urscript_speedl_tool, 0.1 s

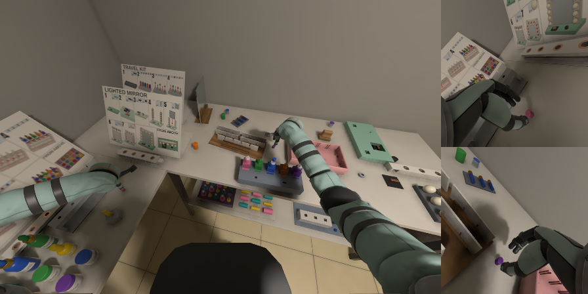R 289 566 521, 0 100 0, 29 0 96, 28, tips 13 19 105, 20 60 105, 6 60 106. L -422 565 274, 0 100 0, 85 0 -53, 29, tips 13 -19 105, 20 -60 105, 5 -60 105. Base. Head 0 45. Camera 616, 0 76 65, 100 0 0

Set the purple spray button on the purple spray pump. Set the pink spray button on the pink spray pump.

speedl(in_tool([-0.004, -0.004, 0.084, 0.00, 0.00, 0.00]), a=5) # right
rq_move(166) # right
set_thumb([0.000, 0.000, 0.000]) # right
set_index([0.000, 0.000, 0.000]) # right
set_middle([0.000, 0.000, 0.000]) # right
speedl(in_tool([0.001, 0.006, 0.080, 0.00, 0.00, 0.00]), a=5) # left
rq_move(161) # left
set_thumb([0.000, 0.000, 0.000]) # left
set_index([0.000, 0.000, 0.000]) # left
set_middle([0.000, 0.000, 0.000]) # left
set_base([0.000, 0.000, 0.00])
set_head([0.00, 0.00])
